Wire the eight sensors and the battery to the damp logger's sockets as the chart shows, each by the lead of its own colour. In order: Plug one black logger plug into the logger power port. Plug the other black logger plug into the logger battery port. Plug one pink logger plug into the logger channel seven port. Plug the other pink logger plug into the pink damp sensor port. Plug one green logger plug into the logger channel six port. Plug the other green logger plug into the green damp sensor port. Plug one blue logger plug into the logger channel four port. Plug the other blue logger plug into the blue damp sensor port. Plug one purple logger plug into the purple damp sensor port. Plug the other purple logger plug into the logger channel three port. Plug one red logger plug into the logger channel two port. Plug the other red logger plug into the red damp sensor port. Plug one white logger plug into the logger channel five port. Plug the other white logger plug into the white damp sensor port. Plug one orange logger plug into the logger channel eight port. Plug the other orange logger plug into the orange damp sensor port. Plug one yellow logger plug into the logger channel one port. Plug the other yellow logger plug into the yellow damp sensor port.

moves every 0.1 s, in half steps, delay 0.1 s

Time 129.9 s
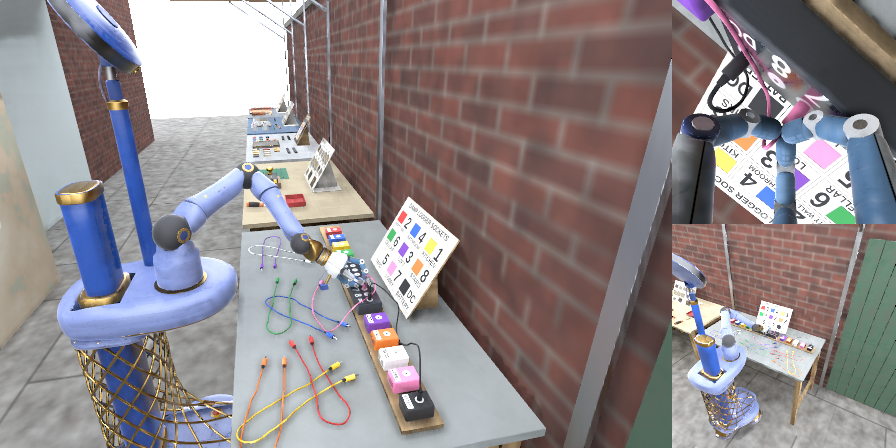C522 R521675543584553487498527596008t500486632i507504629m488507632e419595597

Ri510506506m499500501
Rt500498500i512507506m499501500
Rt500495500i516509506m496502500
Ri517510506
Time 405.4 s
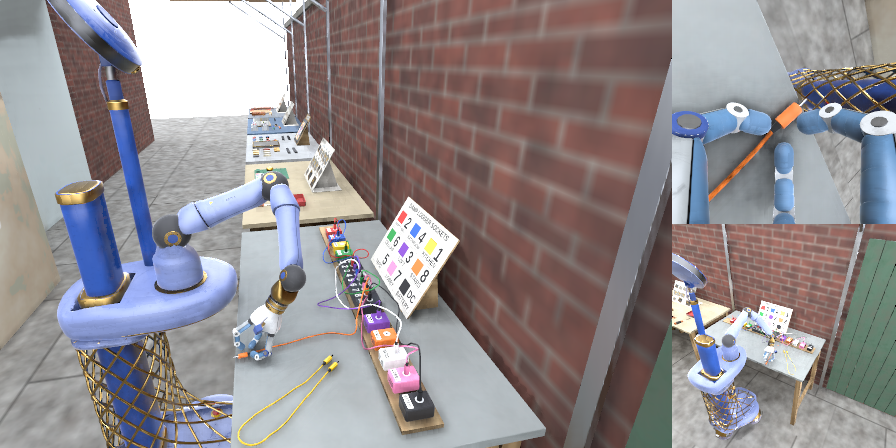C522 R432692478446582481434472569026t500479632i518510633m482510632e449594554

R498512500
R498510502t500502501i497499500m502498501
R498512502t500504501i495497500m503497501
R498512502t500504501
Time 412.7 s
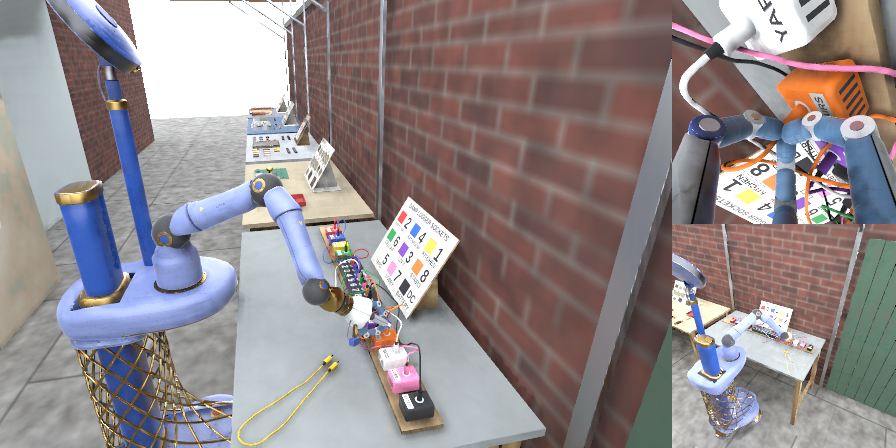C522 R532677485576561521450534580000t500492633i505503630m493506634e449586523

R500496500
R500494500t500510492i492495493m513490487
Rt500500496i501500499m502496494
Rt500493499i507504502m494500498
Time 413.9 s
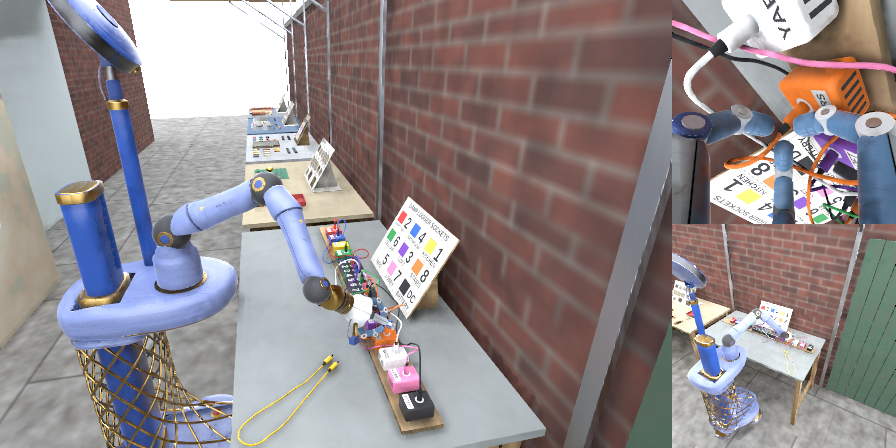C522 R532676485575562521450534580022t500480632i516509632m483510632e449585523

R500498500
R498494500i502501501
R492486498
R485472495498498500500
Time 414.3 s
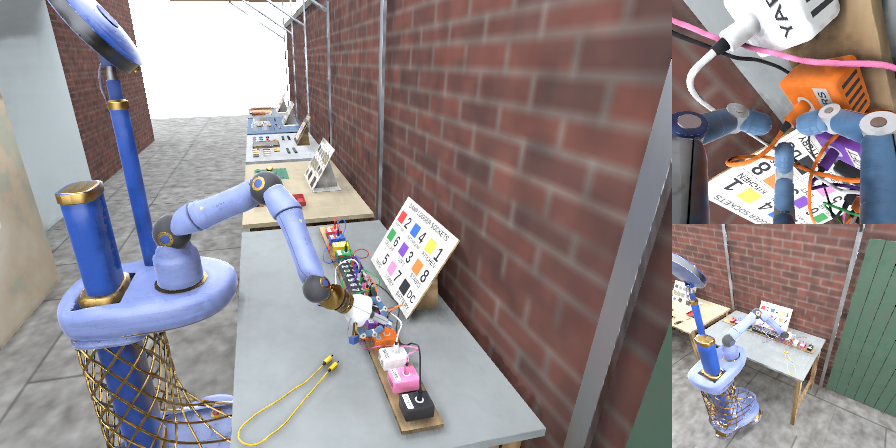C522 R531674485575562521450534580025t500479632i518510633m483510632e448584524

R477460492496494499500
R468452486490486500500
R461446478484476501500
R456448473475466501500
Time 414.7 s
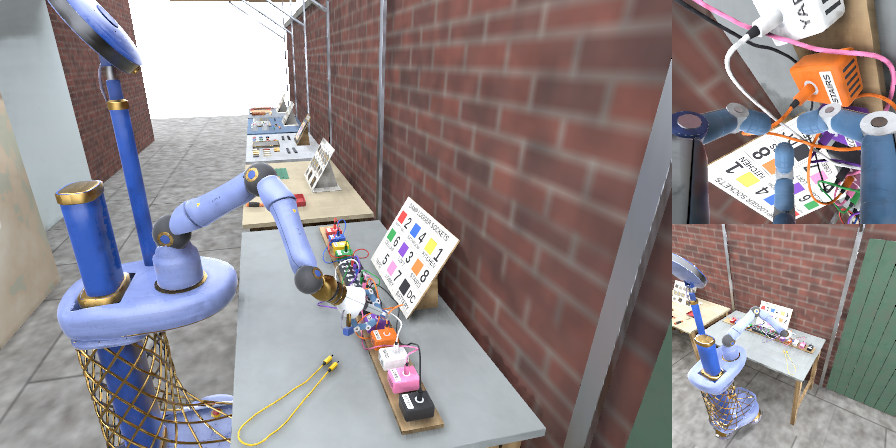C522 R525664482573564524442540571025t500479632i518511633m483510632e444577523

R453456469471460501500
R452464464469454500500
R452472462469452500500e496500477
R454480463470450498500
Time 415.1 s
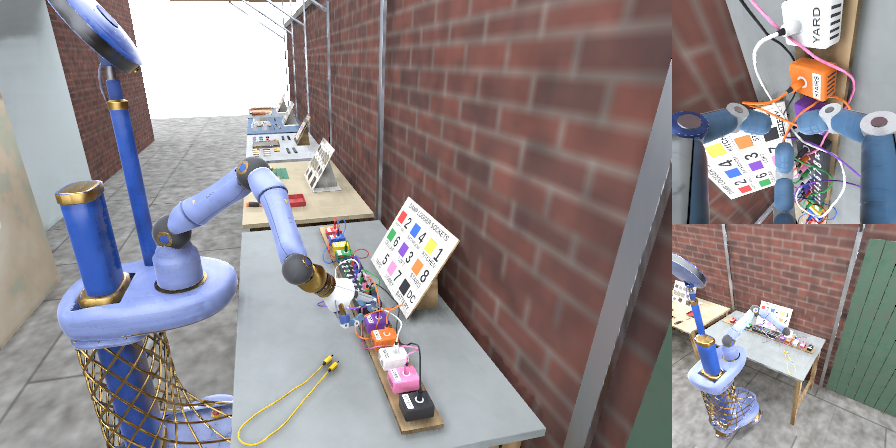C522 R514656474564570531424552539025t500479632i518511633m483510632e442574519

R456488463472450497500
R455496461472448497500
R455502461474448495500
R458510463476448495500
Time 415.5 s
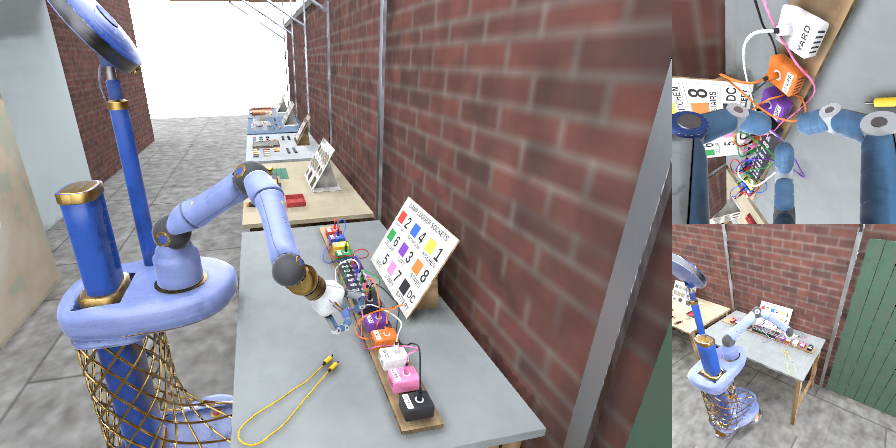C522 R504655466553575539419559496025t500479632i518511633m483510632e441576511

R462518466479448494500
R463528468479448492500
R465536471481448490500
R470546474483448491500
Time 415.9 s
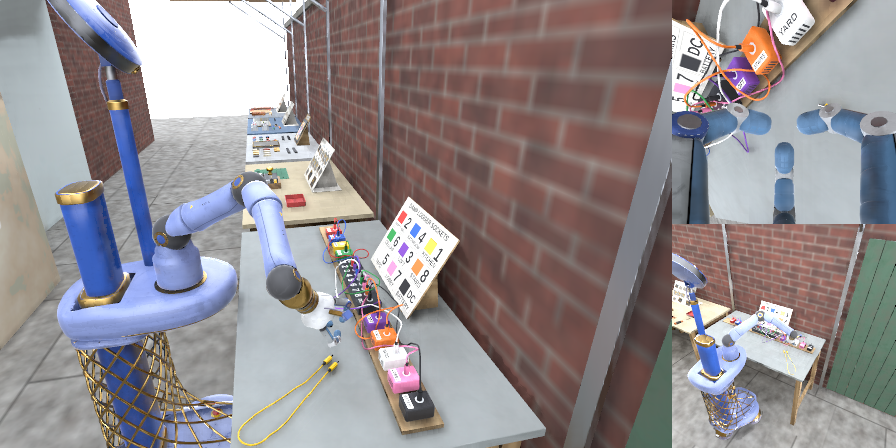C522 R495661460541579545432560457025t500479632i518511633m483510632e442582502

R476554479483448491500
R480562486487454491500
R485566493491464492500
R489562496493474495500
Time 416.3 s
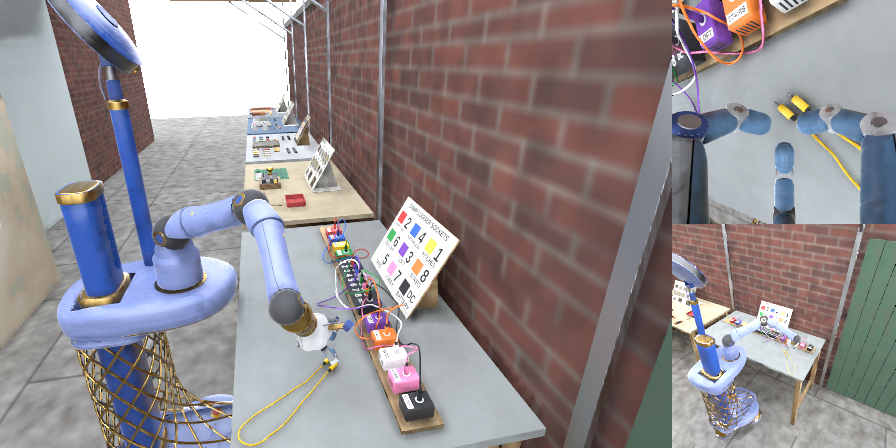C522 R490674456529581550456558432025t500479632i518511633m483510632e444592495

R492552498495486495500
R496538499498494498500
R498522500
R500510502
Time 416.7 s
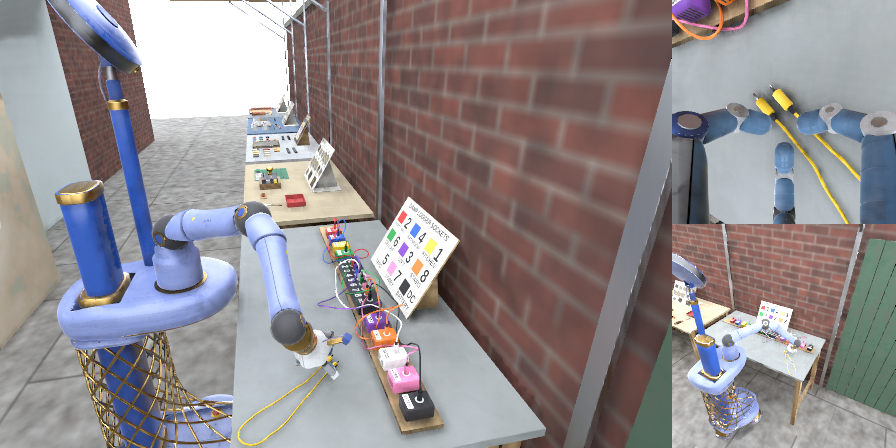C522 R489683456527582551462558428025t500479632i518511633m483510632e444597493

hold
hold
hold
R503508507500508500500
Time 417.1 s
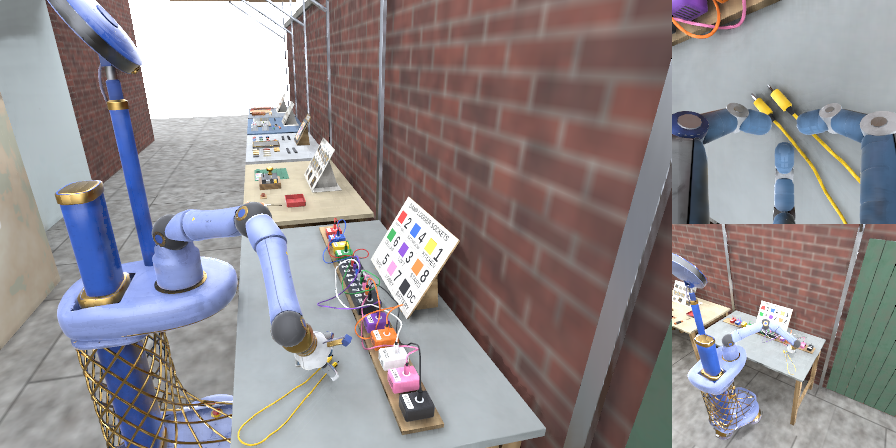C522 R489683456527582551462558428025t500479632i518511633m483510632e445597493

R507520516500514502500
R510530522500516502500e515506527
R512536525500516500500e515508525
R507534518500510500500
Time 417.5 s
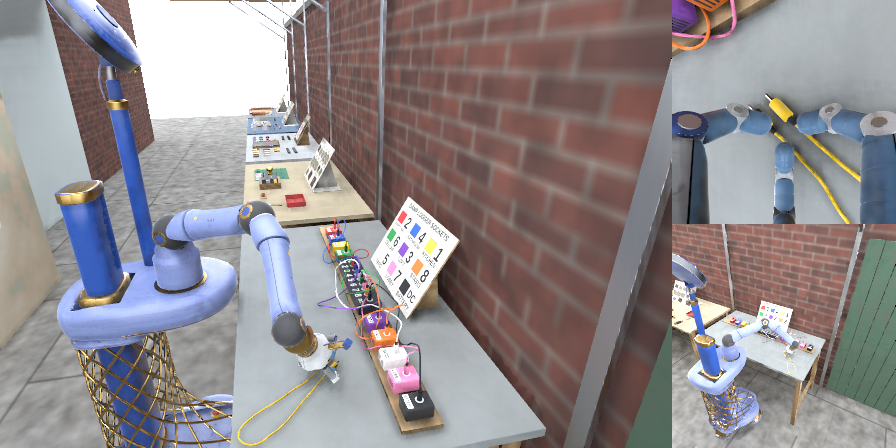C522 R491690461532582547454557433025t500479632i518511633m483510632e447598498

R504526511500504500500
R501518504498502500500
R502512502t500503500i497498500m502499500
R502508500t500505500i495498500m503498501
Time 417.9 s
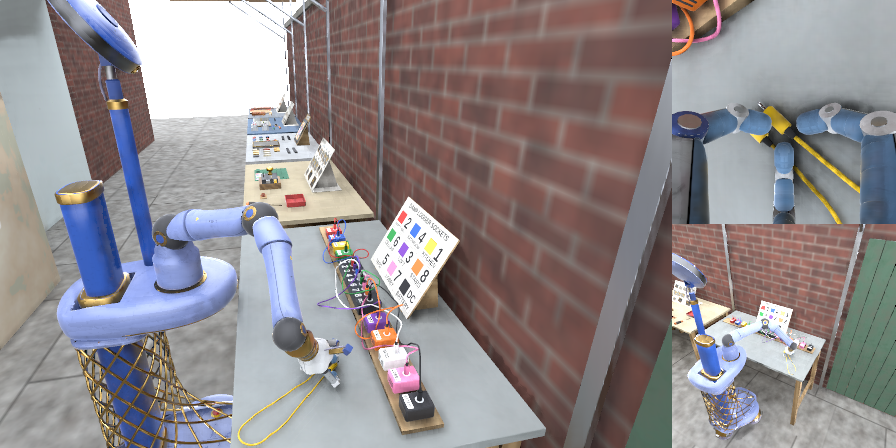C522 R492693462533582546452557433023t500480632i518510633m483509631e448599498

R502510500t500505500i495498500
Rt500504500i495498500m503499501
Rt500504500i495499500m504500501
Rt500499500i495499500m504500501
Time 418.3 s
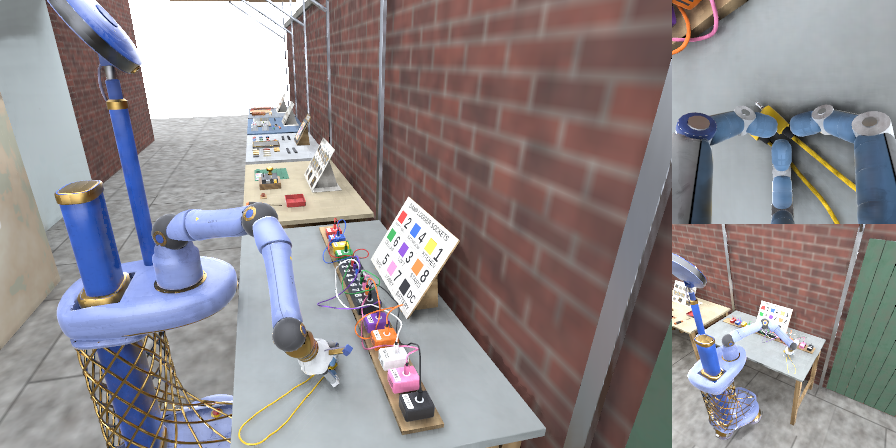C522 R492694462533582546452557433013t500485632i513506633m486506632e448599498

Ri495498500m504500501
Ri495498500m504500501
Ri495498500m504500501
R502502502i500501500m505500501
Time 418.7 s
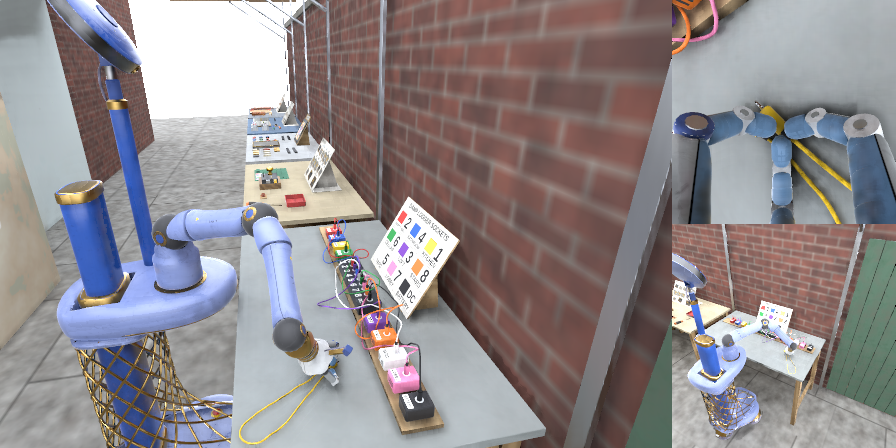C522 R492694462533582546452557433009t500484632i508504633m489504632e448600498

R502496502t500503499i496499497m504500498
R502486502t500505498i493497495m506499496
R500474500t500505498i492496495m506498496
R500458500t500504498i491496495m507498495
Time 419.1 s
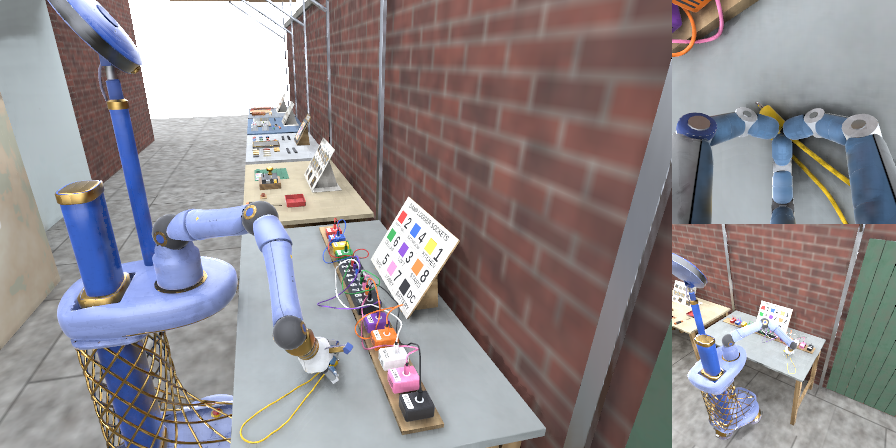C522 R492691462533582546452557433005t500487631i508503633m490504633e448597499

R500450500t500504498i491496494m508497494
R500456500t500504498i490496493m509497493
R500468500i489495492m510496493
R500484500t500503499m511497493
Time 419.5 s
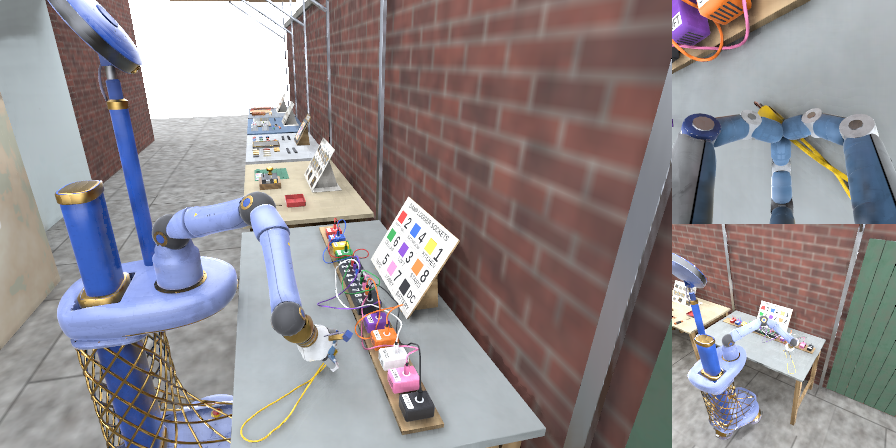C522 R492682462534582546452557433002t500490629i507502633m490502632e446592501

R500496500t500503499i488495491m512496492
Rt500504499i487495491m513496492
Rt500504498i486494490m514496491
R500498502t500505498i485494489m515495490
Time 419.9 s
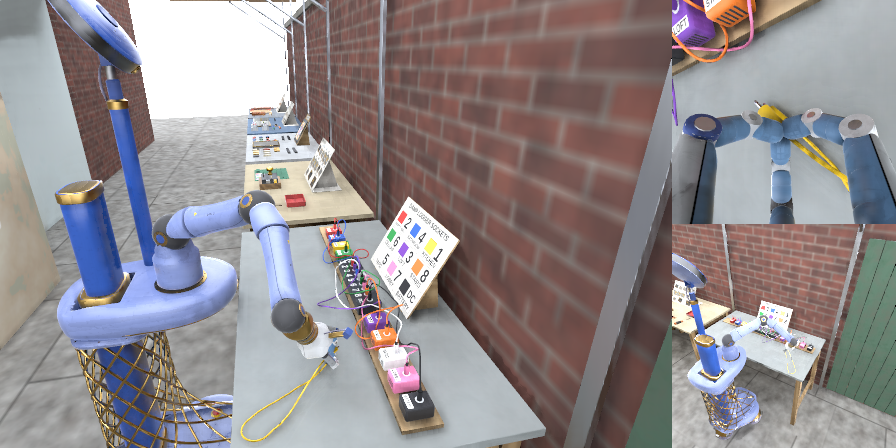C522 R492681462533582546452557433001t500491630i507502633m490502633e446591501

R500488508498496498500t500506497m515495489
R501476518495492493500
R499458535490486488500i484493488
R498444551483480481500
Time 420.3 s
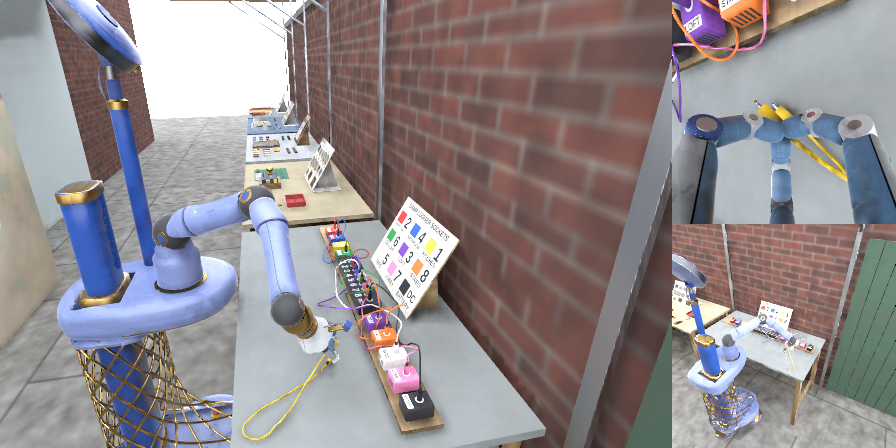C522 R492676466535582545459557428001t500491630i507502634m491502633e445586505

R499436567476472475500t500506496i483493487m516494488
R501436578473466472500t500508495i482492485m518493486
R503448578472468474500t500509494i480491483m519492484e465432577
R504460574476472477500t500510493i479490481m520492482e460440561
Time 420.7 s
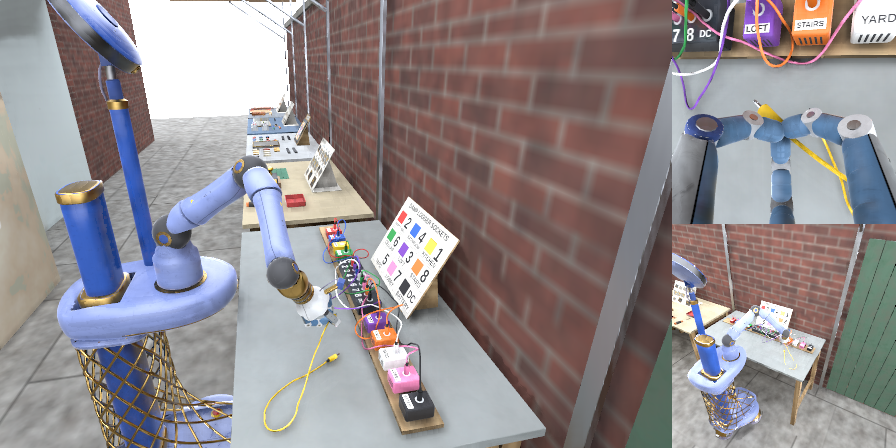C522 R492664482543582537488546412001t500492630i507502634m491502634e438568521

R503470570479474480500e423418499
R503476560483478484500i479491482m520492483e395412441
R503474549482482486500t500509494i480491483m519492484e396432429
R505476548484484487500t500510493i479490481m520492482e414456439
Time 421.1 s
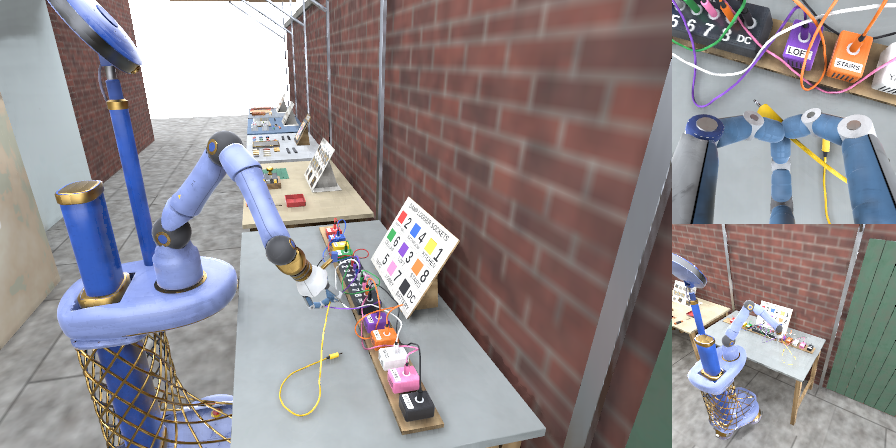C522 R493658495548581533509533406001t500492630i507502634m491502634e419552515

R506480552484484489500e432472450
R506482562482480486500e439482456
R507480579477476483500e446486463
R507478591473472481500e456490475
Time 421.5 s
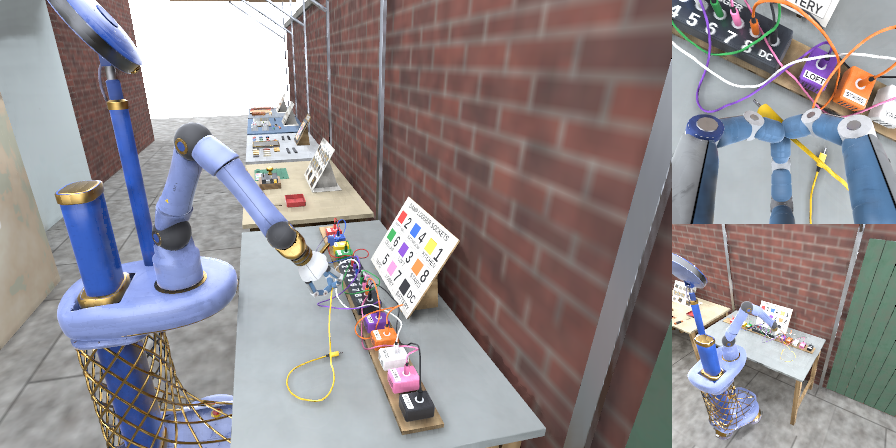C522 R495655508552581528525516405001t500492630i507502634m491502634e406547505

R510480606469468480500e473492491
R512484618465466479500e494494511
R513488625461466478500
R512494627459466478500
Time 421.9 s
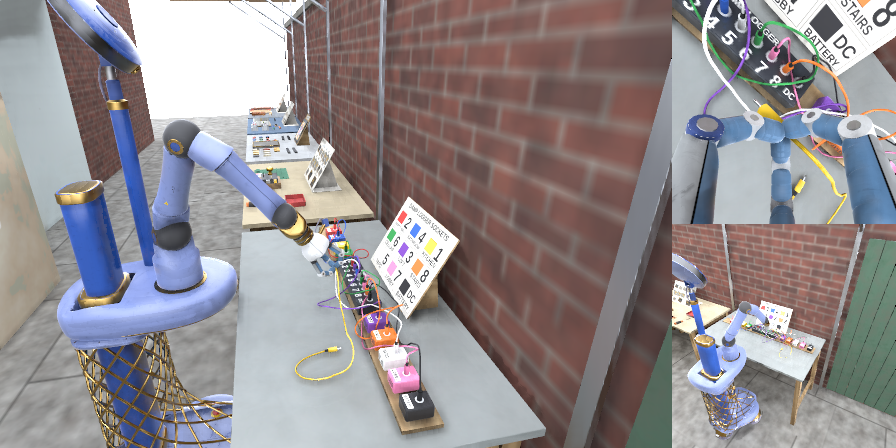C522 R497651532559578520549485414001t500492630i507502634m491502634e403545509

R513500612463468481500
R512502598466472485500
R510504587468476488500
R508506583468478488500
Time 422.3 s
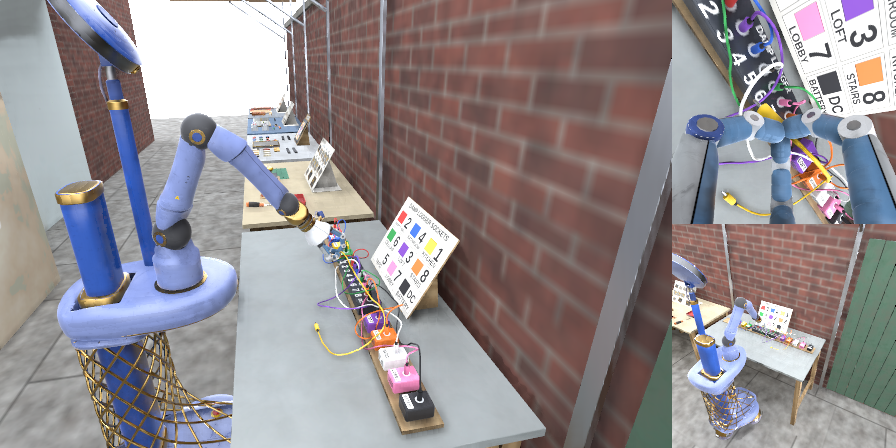C522 R500651554565575513562458434001t500492630i507502634m491502634e408544528

R508510577468478488500
R506512573469478490500
R508514573467478490500
R508518575463478489500
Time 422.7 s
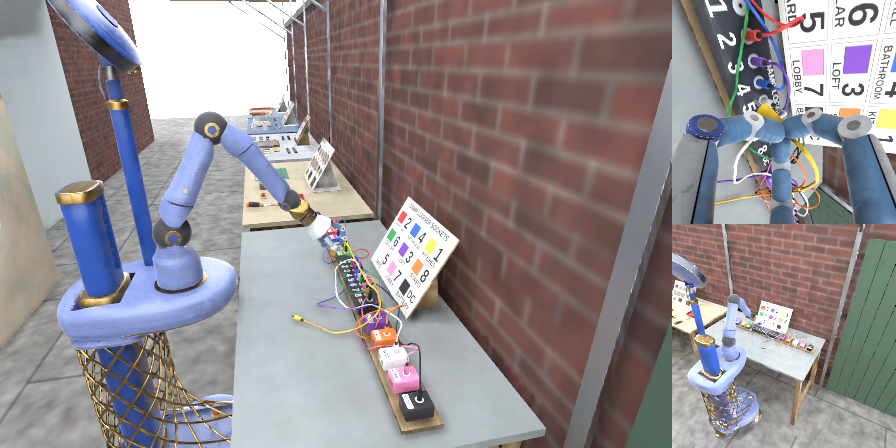C522 R502654570569572507568440458001t500492630i507502634m491502634e408547552

R510524577461478489500
R511532580461478490500
R512538578465480491500
R509538567475486493500e471576606
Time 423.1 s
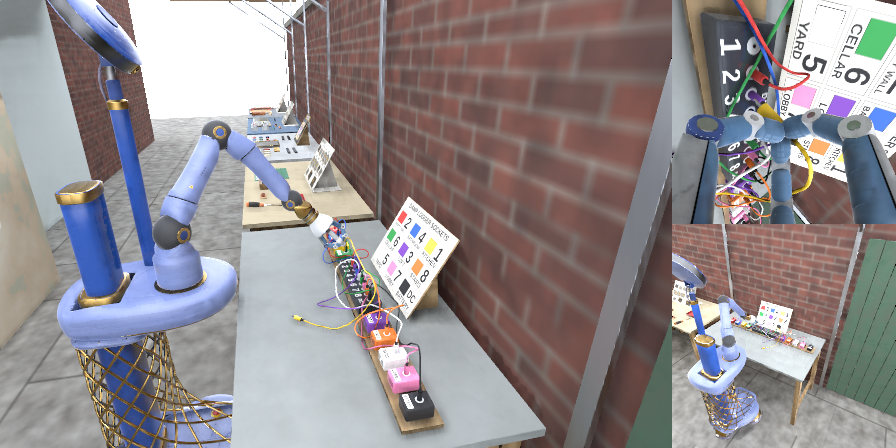C522 R505659585573568501568428485001t500492630i507502634m491502634e403556575

R507532546485492495500m521492482e480562573
R505524527t500509494i480490483m519492484e490540543
R502516513498498500500t500507495i482491485m518493486
Rt500506496i483492487m516494488
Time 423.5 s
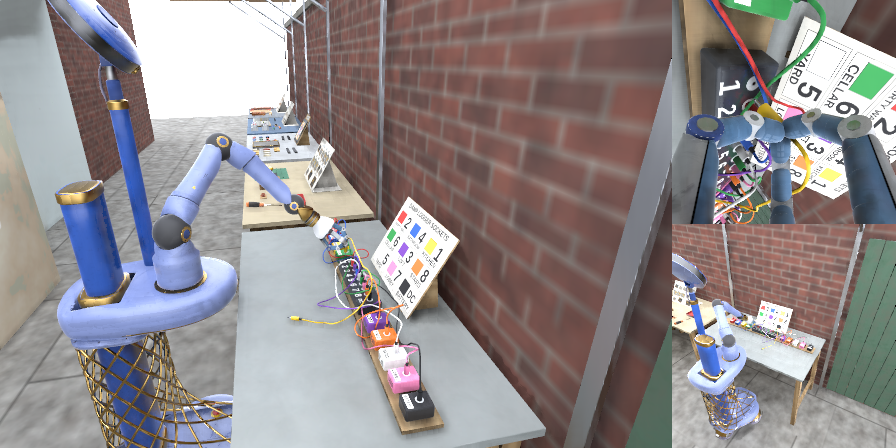C522 R506665594575566498566425496001t500492630i507502634m491502634e399569592

R500502500
R500500500
Rt500507496
R500502498
R499506496498500498500
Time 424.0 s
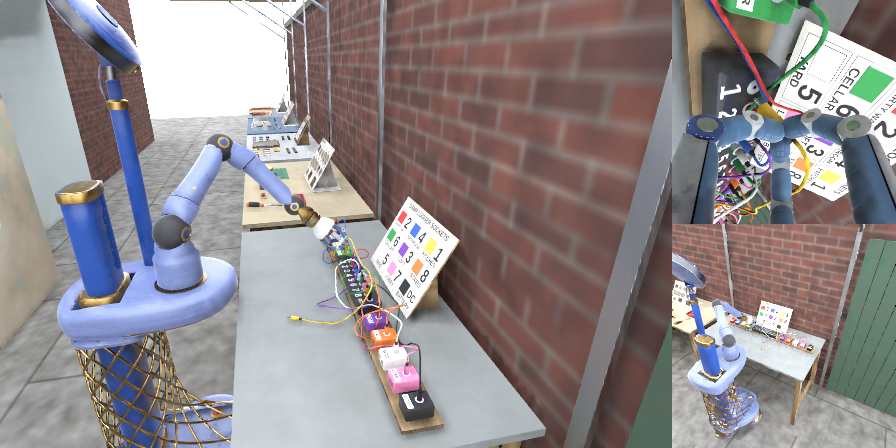C522 R506666594575566498566425496001t500492631i507502634m491502634e399569592

R499514496495500495500m517494487
R499520496495500495500
R501520494496500497500
R503518494498502498500
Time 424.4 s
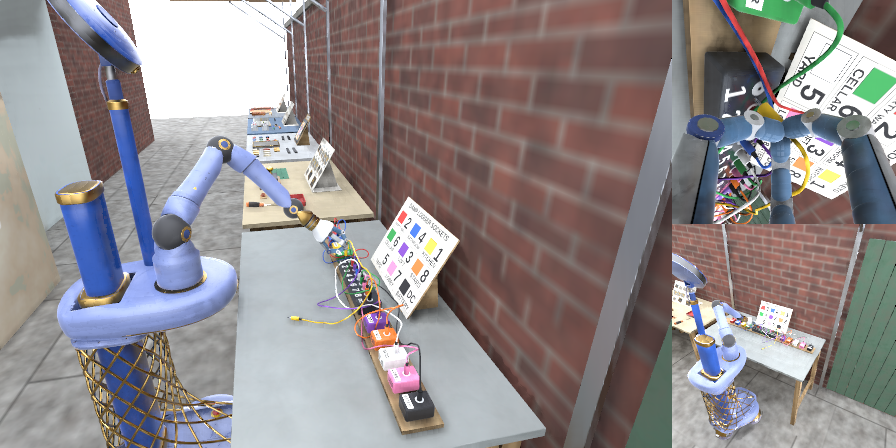C522 R506668593577564497564423498001t500492631i507502635m491502635e399572594

R508512502
R513506509
R519502510
R521502508
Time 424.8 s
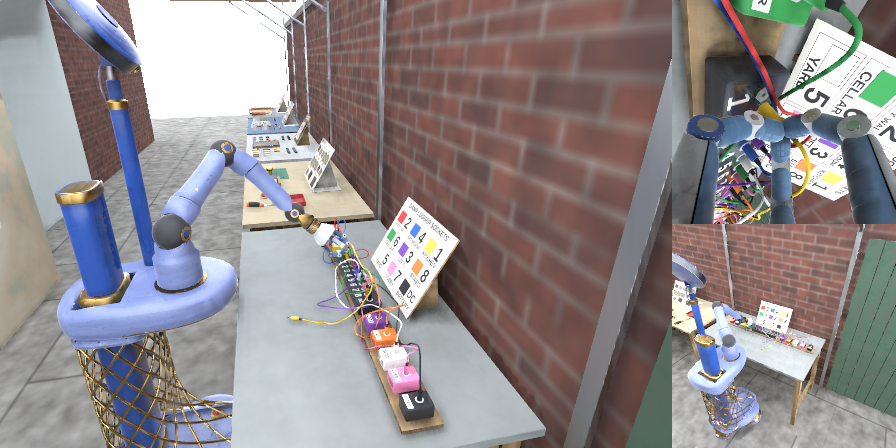C522 R509671594577563495563423498001t500492631i507502635m491502635e401576597

R520500510
R520498510
R521500508
R521500508500498500500
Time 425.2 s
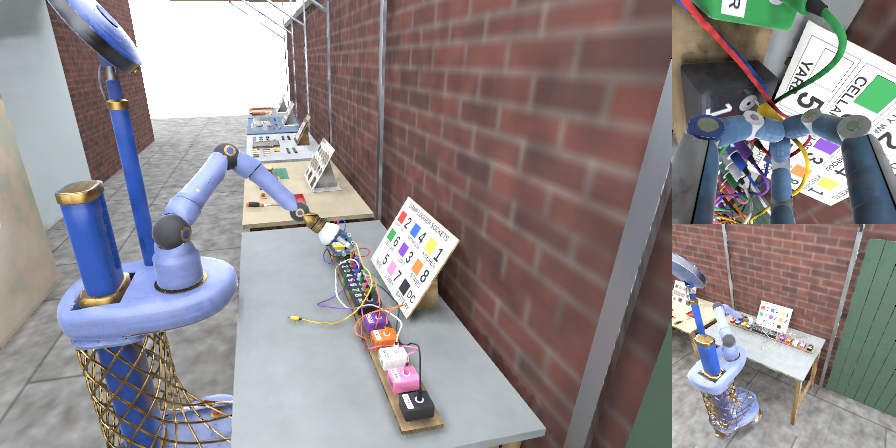C522 R513671596577563495563423498001t500492631i507502635m491502635e402579598

R515500505
R502500498
R491498492
R484498489
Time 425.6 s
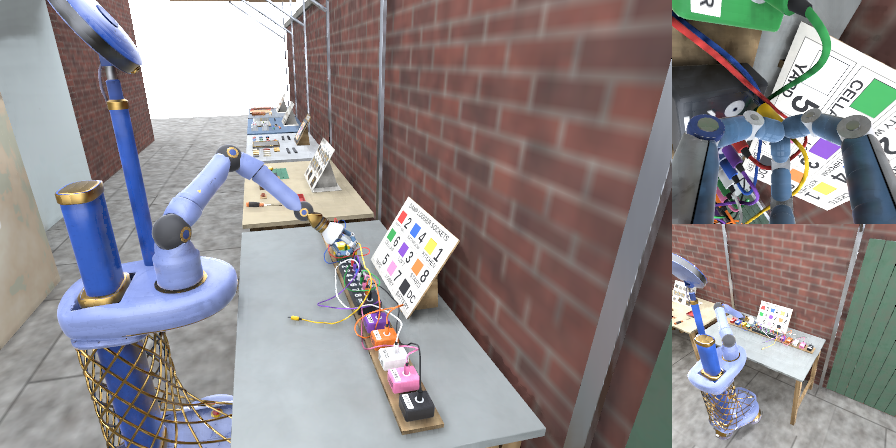C522 R515671596577564496564423499001t500492631i507502635m491502635e404579597

R480498488t500507495
R481498490
R489498494
hold
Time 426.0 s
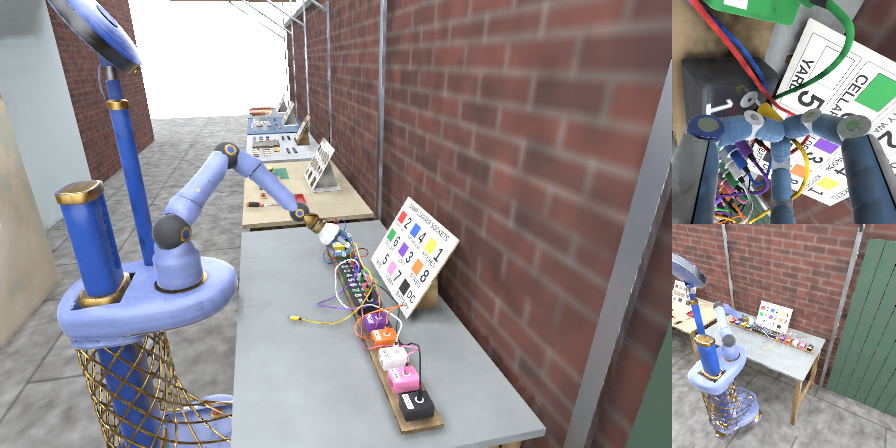C522 R511671594577563496563423499001t500492631i507502635m491502635e403576596

hold
R498500500498502500500
R498502500498502498500
R498504500499500496500
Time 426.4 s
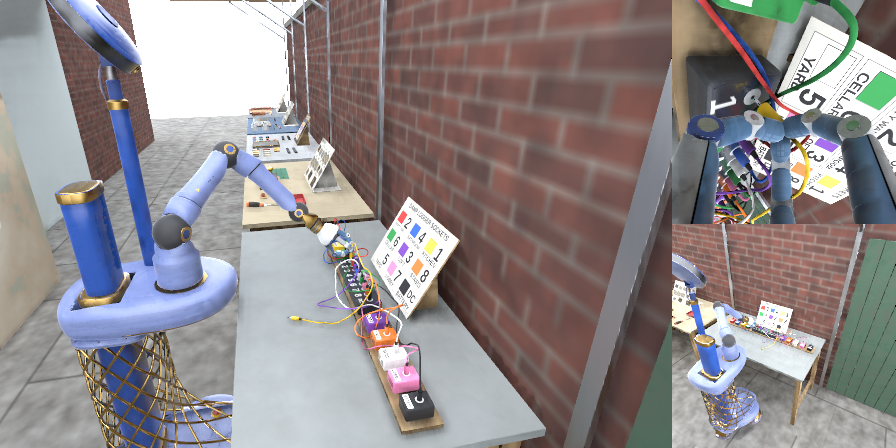C522 R511671594577563495563423499001t500492631i507502635m491502635e402577597

R500506498
R500508500
R500508500
Rt500508495i482491485m518494486
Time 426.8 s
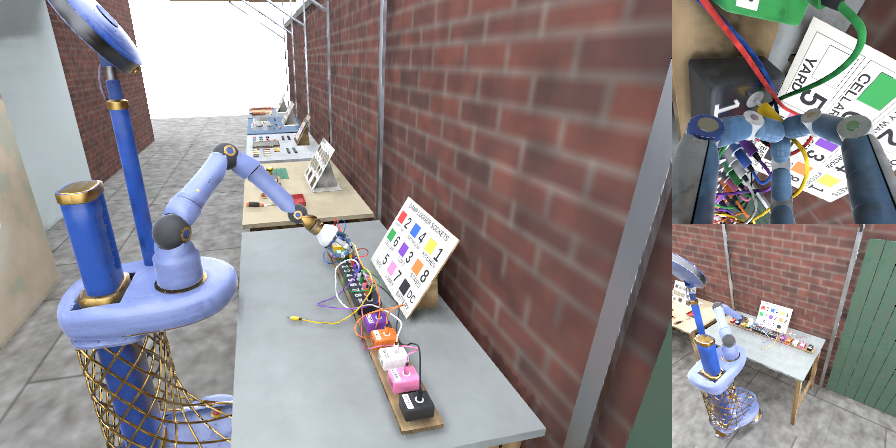C522 R511672594578562495562421499000t500492631i507502635m491502635e402578598

R500506498t500509494i480490483m519493484
Rt500510493i479489481m521492482
Rt500511492i478489480m522491481
hold
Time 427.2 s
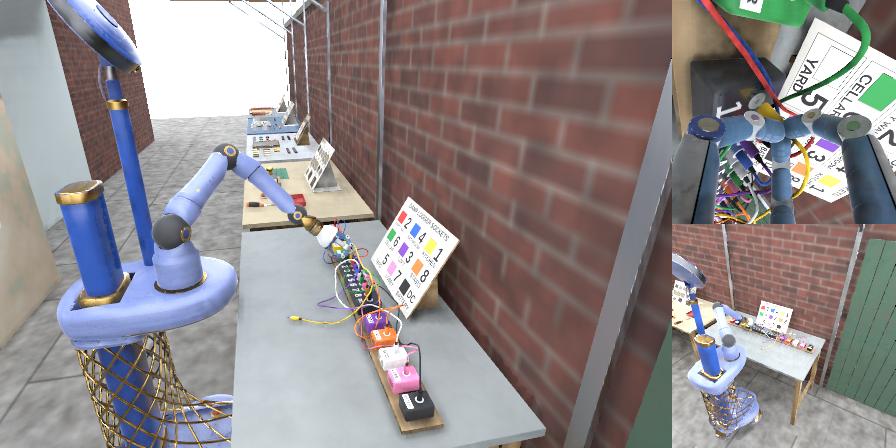C522 R511673594579562495562421499000t500493631i507503635m491502635e402578598

hold
R500508500
R500510500
R502512500
R500516500
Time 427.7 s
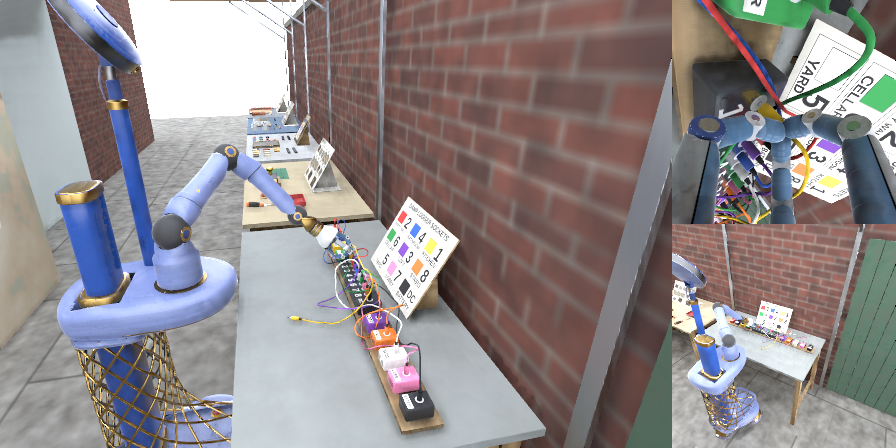C522 R511673594579562495562421499000t500493631i507503635m491502635e402579598

R500520500
R500524500
R500522498
R500520498
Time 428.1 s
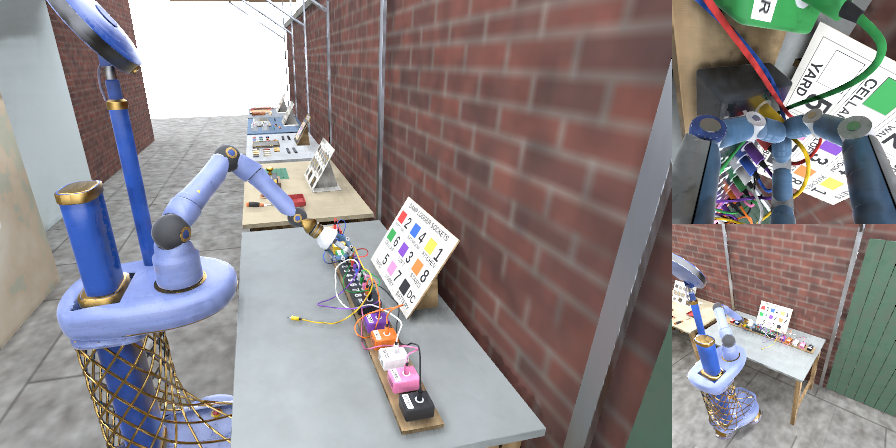C522 R511675594579561495561421499000t500494631i507504635m491503635e403580598

Rm522489480
hold
hold
R502510500
R500502500m522489481
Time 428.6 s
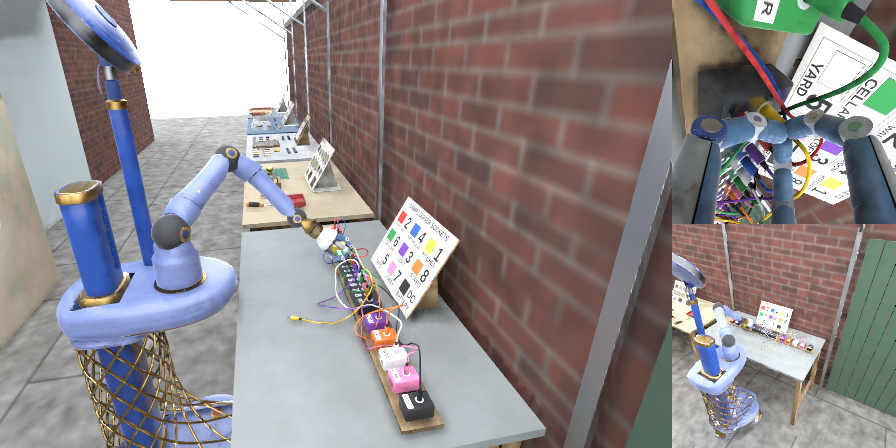C522 R511675594579561495561421499000t500494631i507504635m491504635e403580598

R500500500t500505495i484491486m516492486
Rt500497499i496498493m505499493
Rt500492501i505503497m497504497
Rt500492502i507505498m496505498
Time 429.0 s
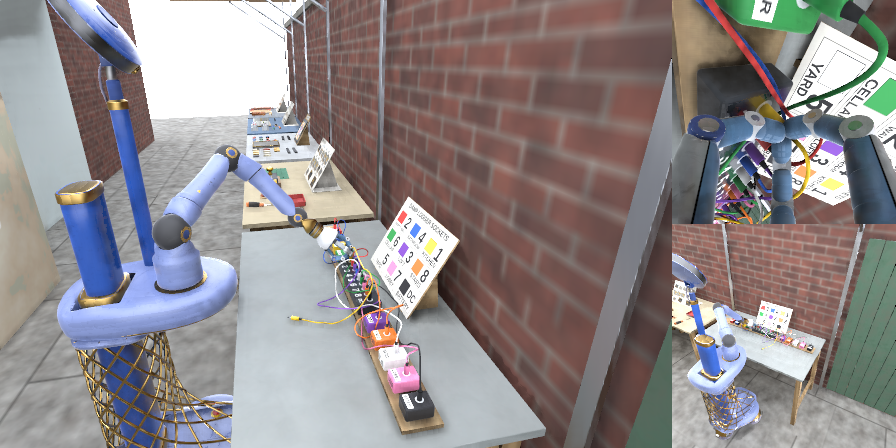C522 R511675594578562495562422500003t500491630i508504632m490504633e403580598

Rt500492503i507505500m495505500
Rt500496502i503502501m497503501
Rt500499501m499501501
Rt500496500i502501500m498501500
Rt500493500i504502500m496502500
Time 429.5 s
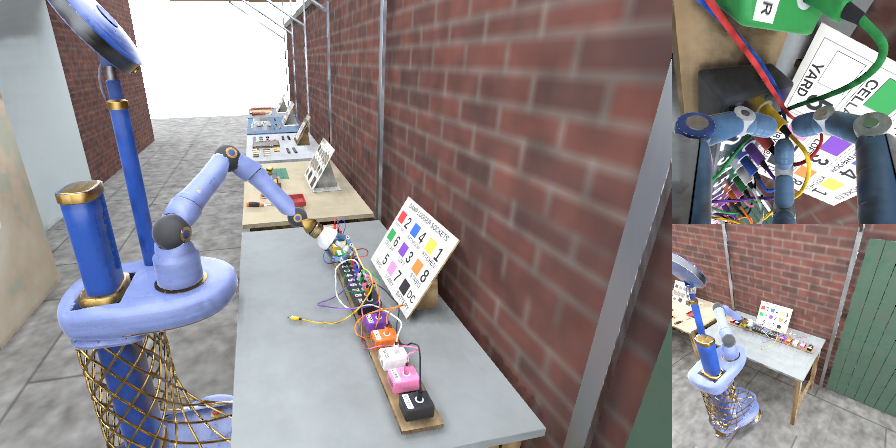C522 R511675594578562495562422500016t500484632i514508633m486508633e402580598

Rt500492501
hold
Rt500493502
Rt500493502
R498502500t500493503
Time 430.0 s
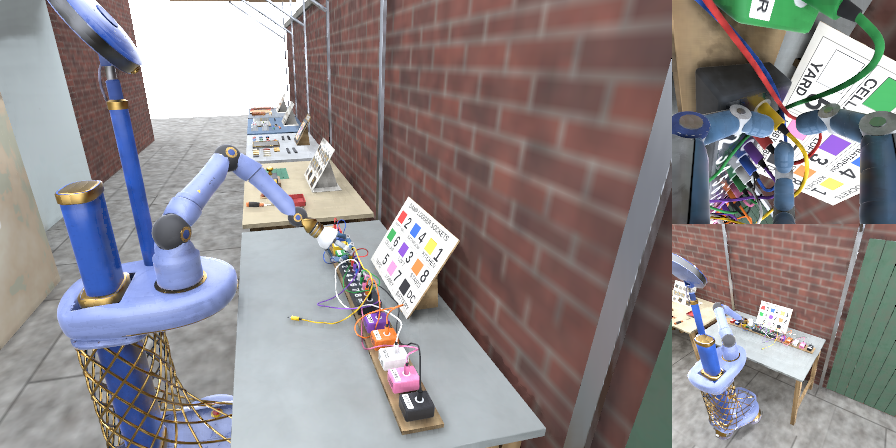C522 R511675594578562495562422499023t500481631i518510633m482510633e403580598

R494496499t500493503
R490488500t500493503
R482470497505504497500
R475454491509512494500t500500501
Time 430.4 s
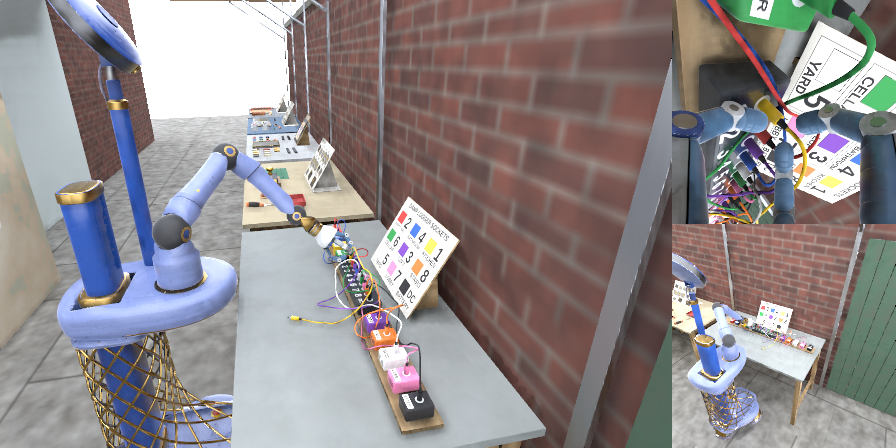C522 R509671594579562495562421498028t500474634i518510633m482510633e400577598

R469448484519522487500t500504499
R469452480528532481500t500505499
R472460474533540478500e421534540
R475468471536546474500e411572558
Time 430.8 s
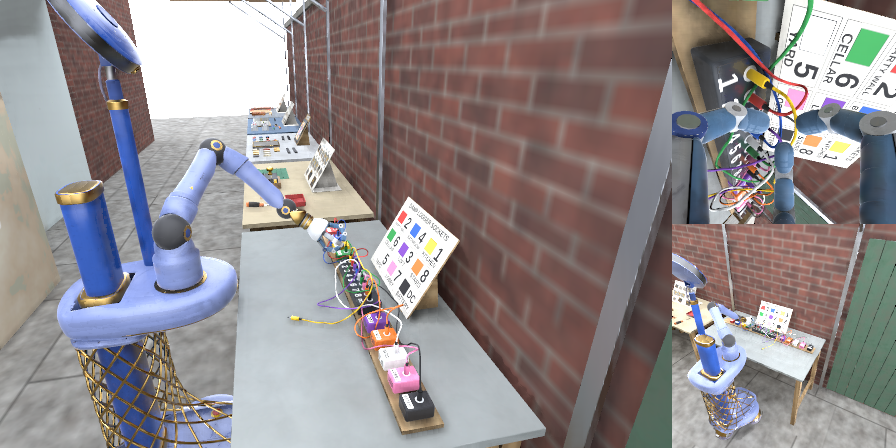C522 R502661589583554488549418470025t500479633i518510633m482510633e386576601

R477474469536550472500
R482480468534550472500
R485482471534550472500e407728558
R485482473534550470500e438730527
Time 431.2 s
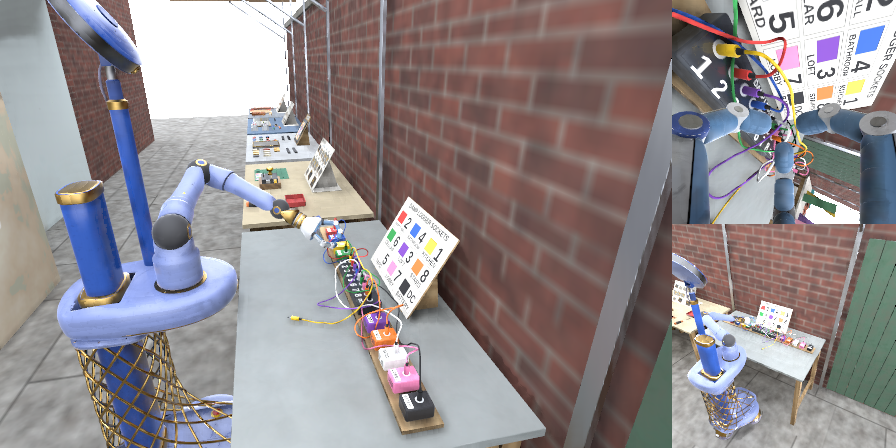C522 R498656582585543469515425436025t500479633i518510633m482510633e367608614

R484484466530552471500e474694499
R487486461528554473500
R488490459528554473500e523594486
R488492457528556473500e534542494
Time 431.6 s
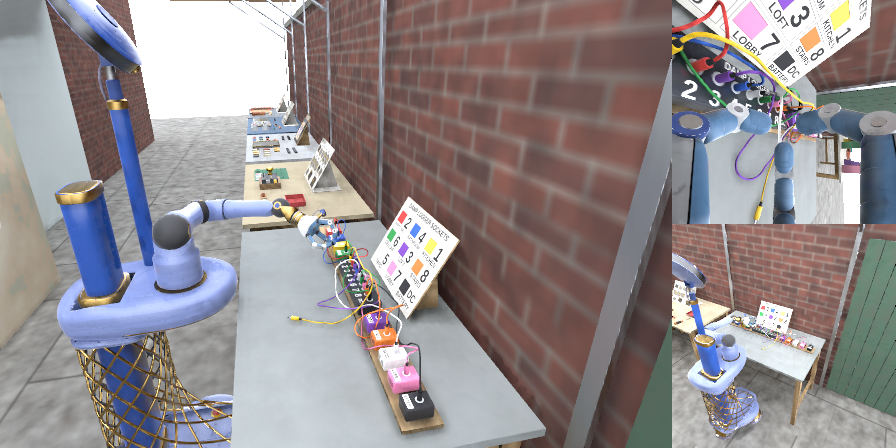C522 R494652573577535446472443423025t500479633i518510633m482510633e365639613

R490492455525558474500e545518499
R490494455525558476500
R491496453525558476500
R493498452523558478500
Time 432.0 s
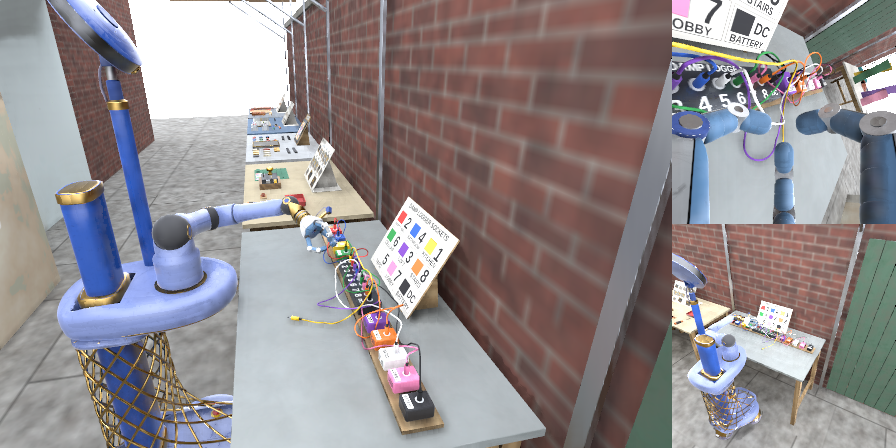C522 R491650563555535424432467435025t500479633i518510633m482510633e376643612

R493500452522560480500
R493502452522560480500
R493502452522560480500
R493504450524562482500
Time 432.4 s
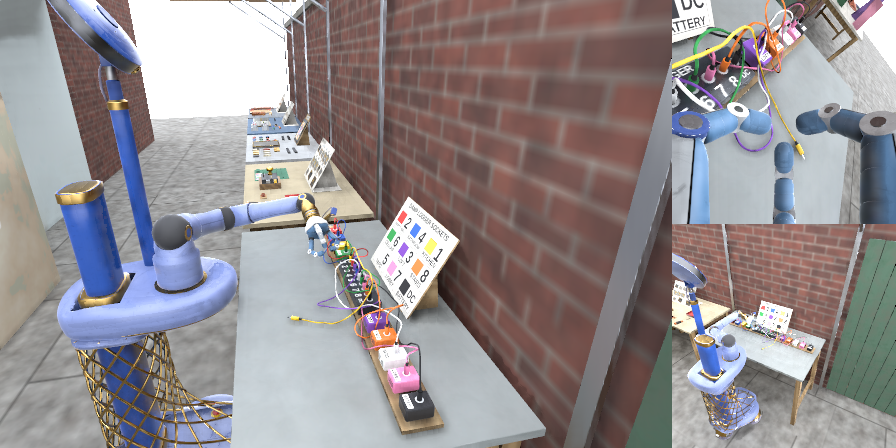C522 R488651553524542413406489468025t500479633i518510633m482510633e393641610

R493506450523560486500
R491508449521562486500
R491512451521562488500e589472462
R493514452523560488500e588472456
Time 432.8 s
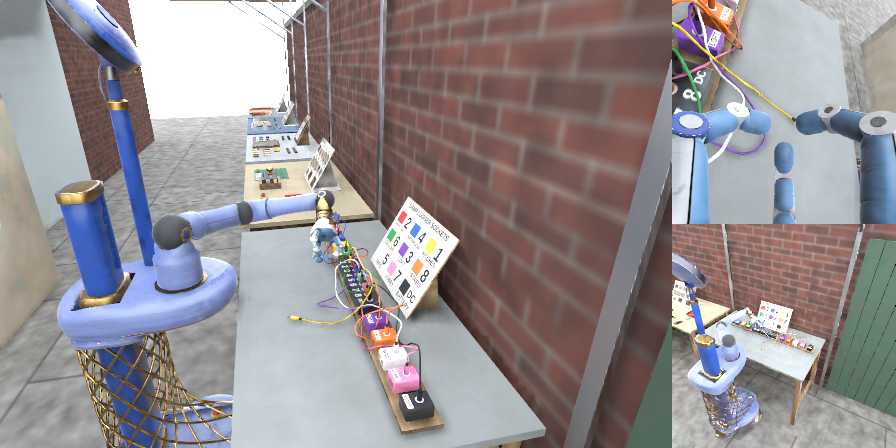C522 R485653542489556418401502514025t500479633i518510633m482510633e412634604

R493516452525560488500
R491518451524562490500
R491522451526562493500e576444441
R491524453525560495500
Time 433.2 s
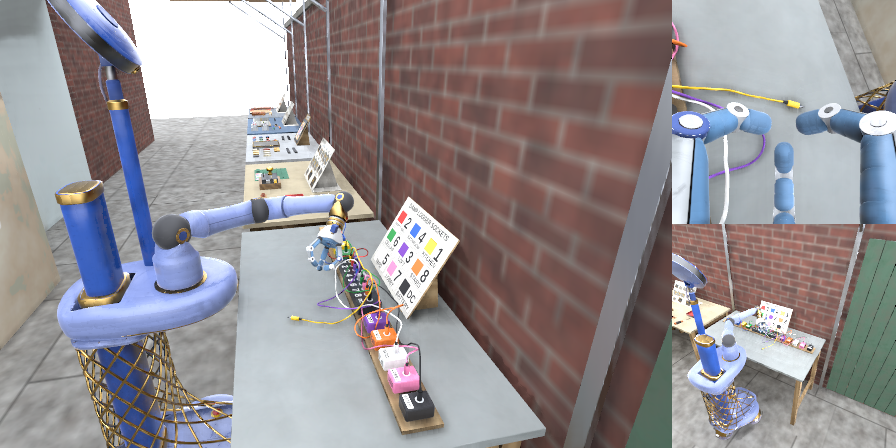C522 R483658532461570441418502557025t500479633i518510633m482510633e430625593

R488526457527560495500e562422432
R488530457529560495500e557420425
R488534459529560495500e553426415
R486540459529558495500e546436411
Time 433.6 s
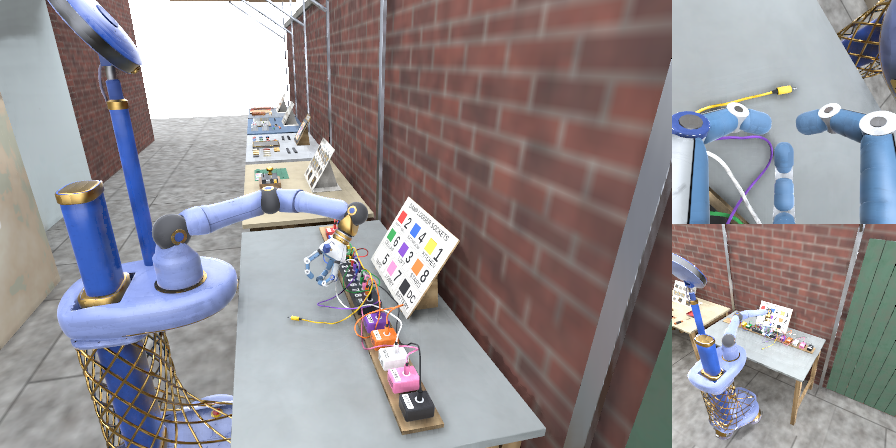C522 R480665524444580479452489587025t500479633i518510633m482510633e443610576

R483546462529552495500e538460418
R480554466525544497500e530478426
R481558472517530497500e520490447
R482552478511516498500e515504466
